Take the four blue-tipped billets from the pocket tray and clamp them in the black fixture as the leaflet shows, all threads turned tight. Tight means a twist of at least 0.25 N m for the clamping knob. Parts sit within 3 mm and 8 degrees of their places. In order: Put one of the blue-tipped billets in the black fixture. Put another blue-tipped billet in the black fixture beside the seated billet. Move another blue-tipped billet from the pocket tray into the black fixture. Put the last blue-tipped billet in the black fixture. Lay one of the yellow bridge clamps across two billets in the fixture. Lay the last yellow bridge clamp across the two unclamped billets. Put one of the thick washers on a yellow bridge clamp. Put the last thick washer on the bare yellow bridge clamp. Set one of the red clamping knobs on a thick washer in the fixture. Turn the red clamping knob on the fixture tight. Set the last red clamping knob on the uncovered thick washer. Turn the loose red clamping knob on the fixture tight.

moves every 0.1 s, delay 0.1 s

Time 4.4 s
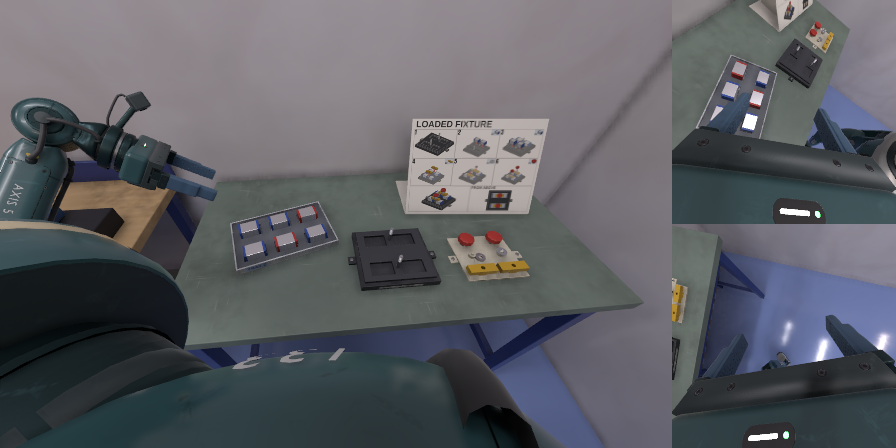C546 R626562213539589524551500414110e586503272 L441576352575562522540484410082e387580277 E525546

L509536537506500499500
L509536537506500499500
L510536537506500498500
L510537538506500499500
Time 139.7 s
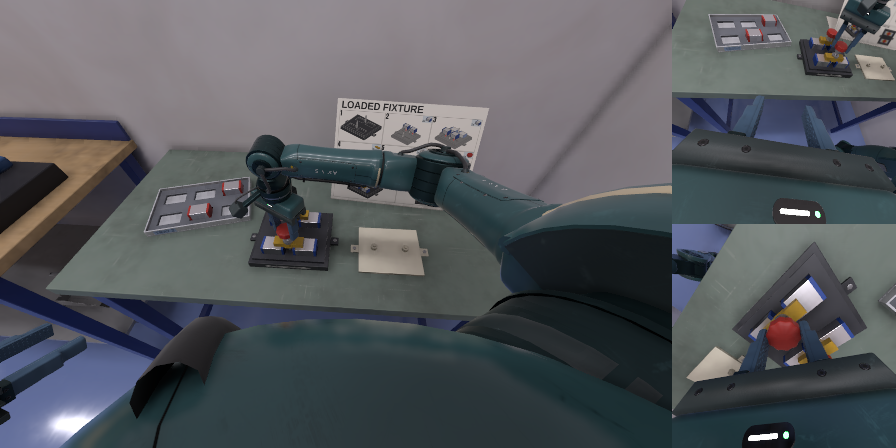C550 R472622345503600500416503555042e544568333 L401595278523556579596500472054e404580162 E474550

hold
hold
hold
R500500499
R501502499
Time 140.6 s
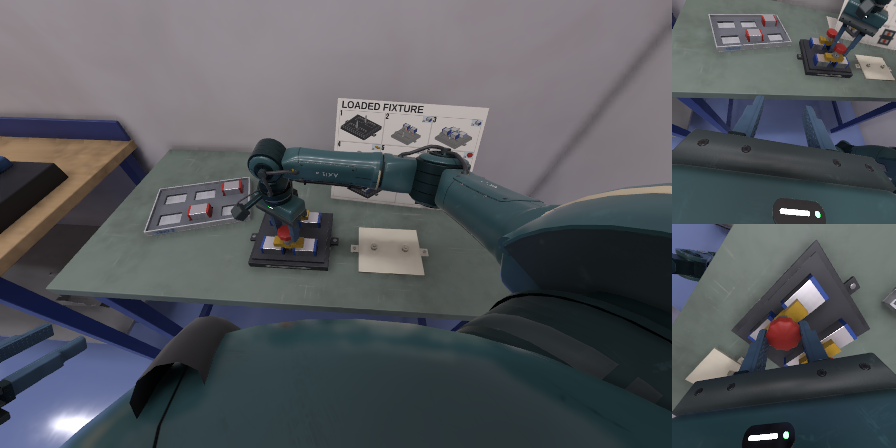C550 R472624344503600500416503555042e544569333 L401595278523556579596500472054e404580162 E474550

R500500500
hold
hold
hold
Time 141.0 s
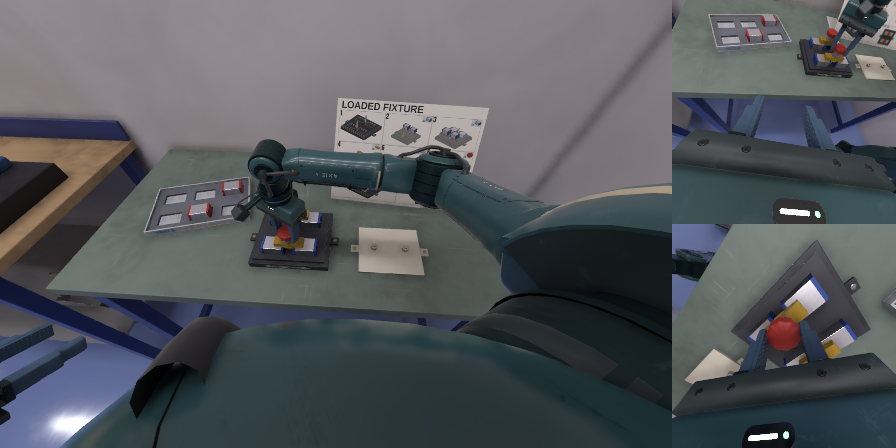C550 R472624344503600500416503555042e544569333 L401595278523556579596500472054e404580162 E474550

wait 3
R500500500500504500500
R500501500500523500500
R500501500500544500500
R500501500500556500500
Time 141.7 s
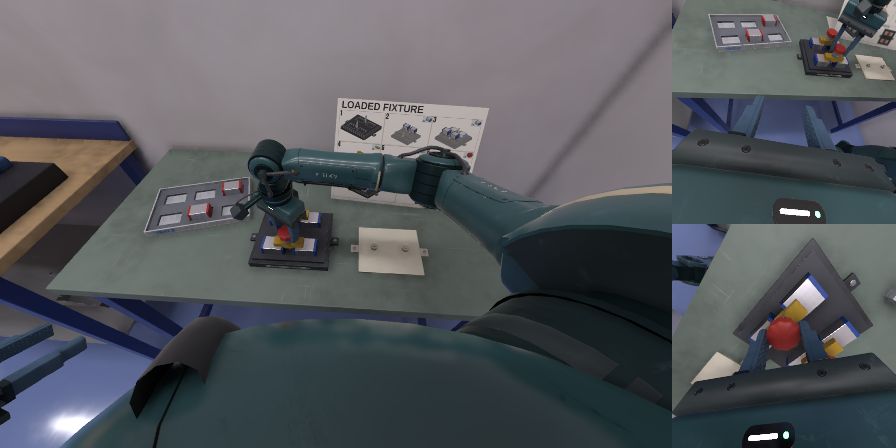C550 R472624344503600500430502571042e544570333 L401595278523556579596500472054e404580162 E474550

R500501500500558500500
R500501500500558500500
R500501501500558500500e498514493
R500501501500559500500
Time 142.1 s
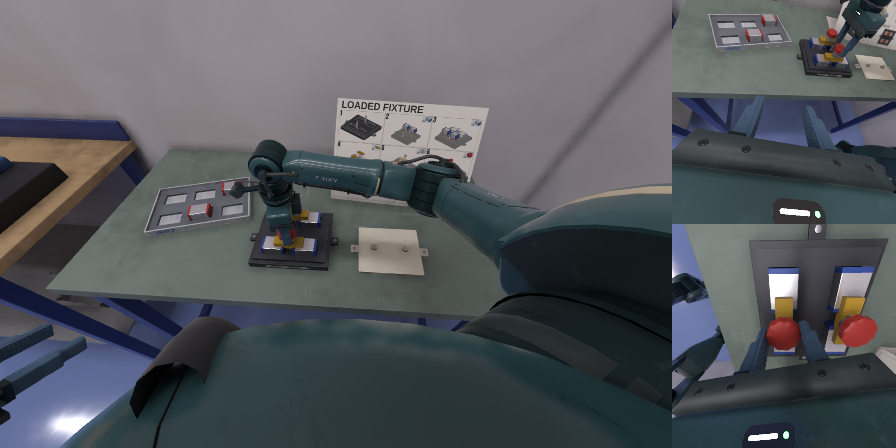C550 R472624344503600500505500600042e544574330 L401595278523556579596500472054e404580162 E474550

R501501501500559500500
R501501501500558500500
R501501502500558500500
R501501502500558500500
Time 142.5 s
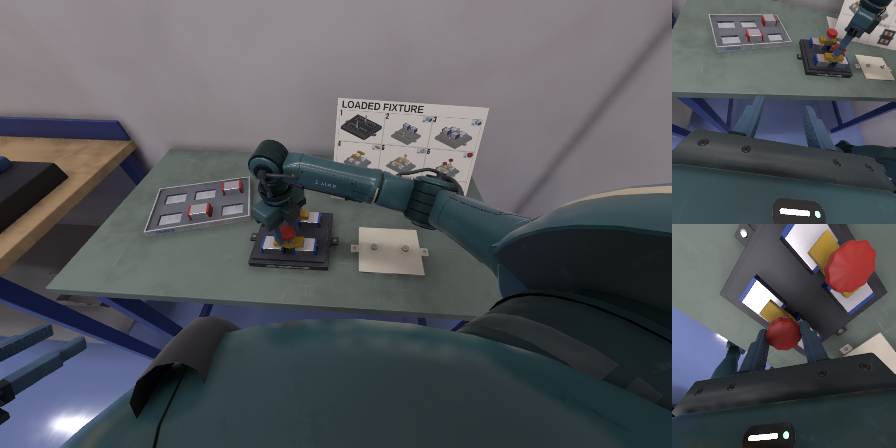C550 R472624344503600500577498564042e543579328 L401595278523556579596500472054e404580162 E474550

R501501502500559499500e498506495
R501501502500559499500
R502501502500559500500e500501499
R502501502500558499500e502497502
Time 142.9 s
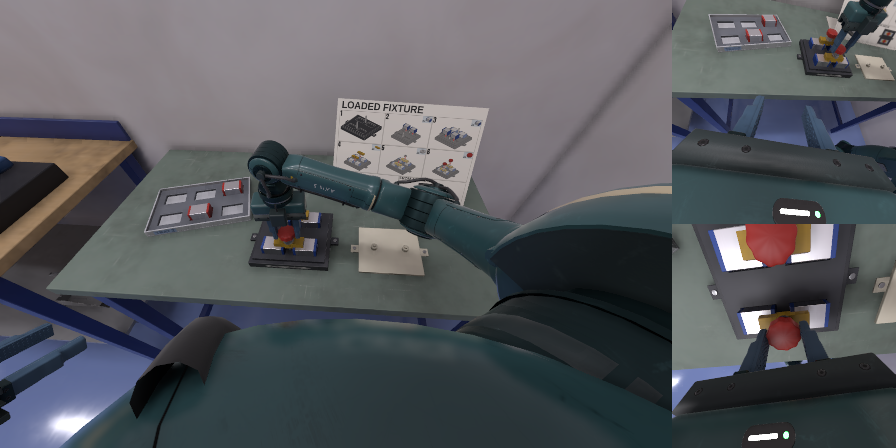C550 R472624344503600500599497486042e542582326 L401595278523556579596500472054e404580162 E474550

R502501502500558499500e501498502
R502501502500558499500
R503501502500557499500
R503501502500549499500
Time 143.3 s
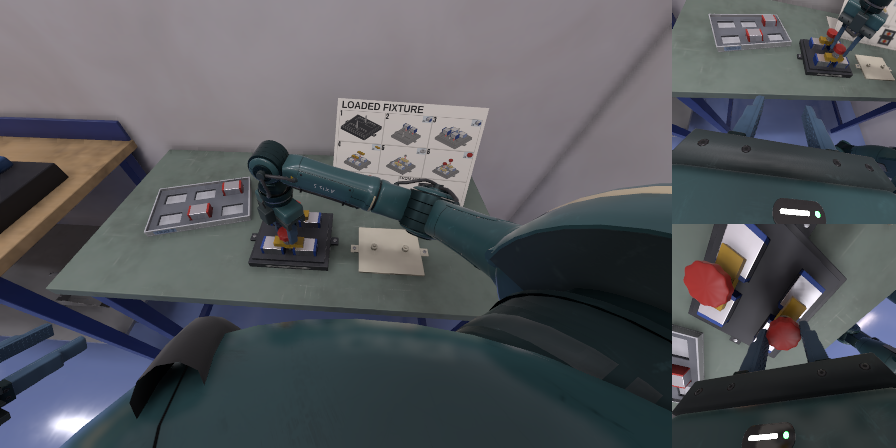C550 R472624344502600500557499418042e541583325 L401595278523556579596500472054e404580162 E474550

R503501502499538499511
R503501502499522499500
hold
hold
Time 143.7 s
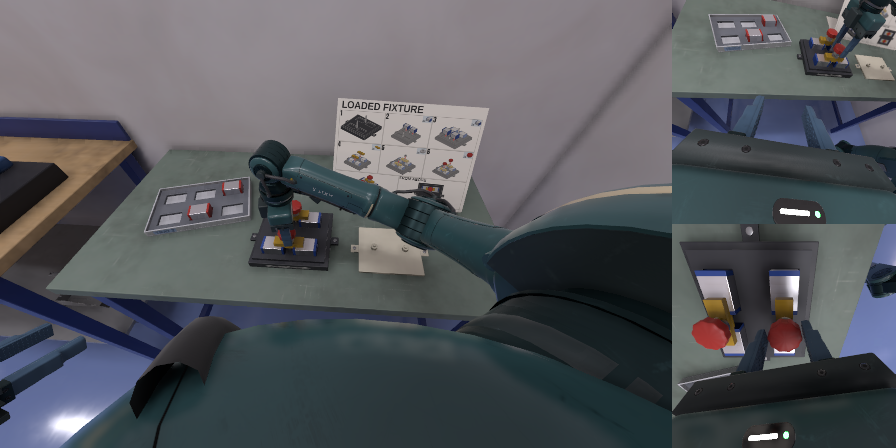C550 R472624344503600500514499401053e540585323 L401595278523556579596500472054e404580162 E474550

R500500499500496500500
R500500500500477500500
R500499500500456500500
R500499500500444500500
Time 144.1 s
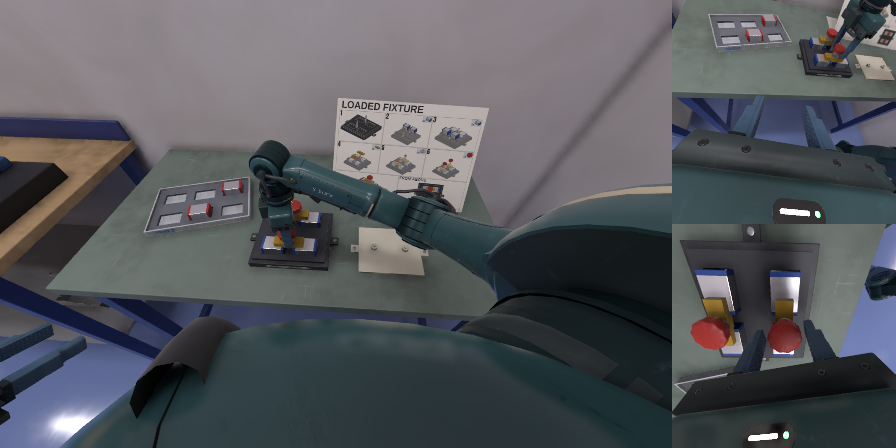C550 R473624344503600500535499406053e541583325 L401595278523556579596500472054e404580162 E474550

R499500499500442501500
R499500500500442501500
R500499500500442500500
R500499500500442500500
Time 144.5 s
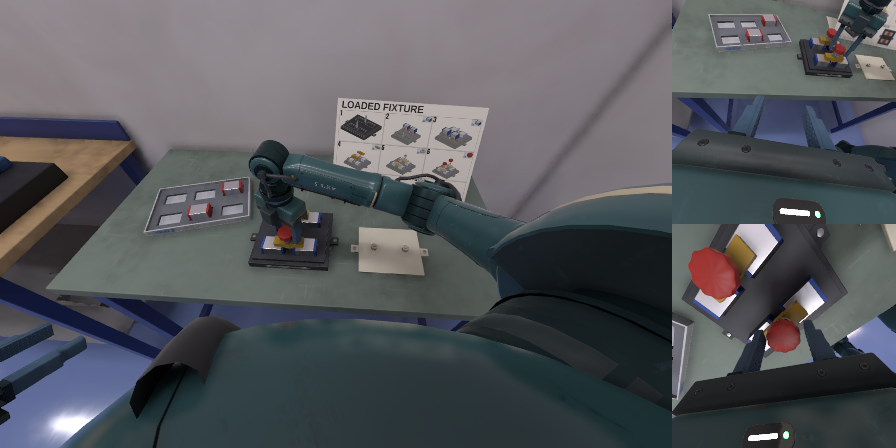C550 R472624344503600500593497462053e543577329 L401595278523556579596500472054e404580162 E474550

R500500500500442501500
R500500500500442501500
R500500500500442500500
R499500500500442500500
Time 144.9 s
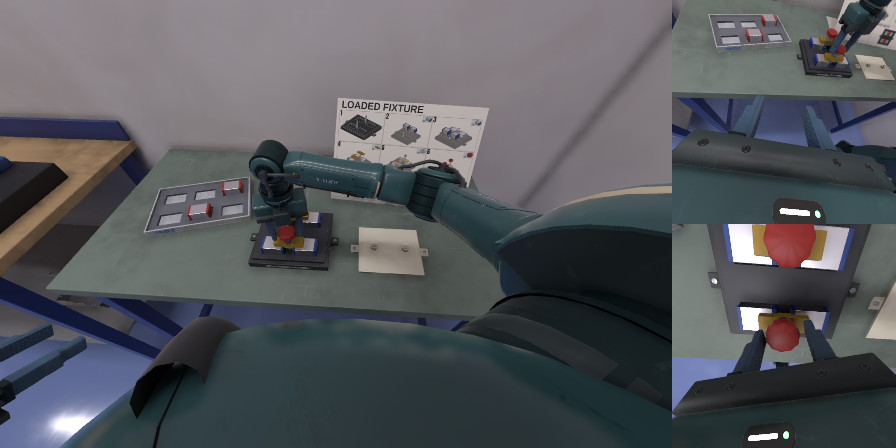C550 R473624344503600500590497543053e544572331 L401595278523556579596500472054e404580162 E474550

R499500500500442500500
R500500500500442501500
R500499500500442501500
R500500500500442500500
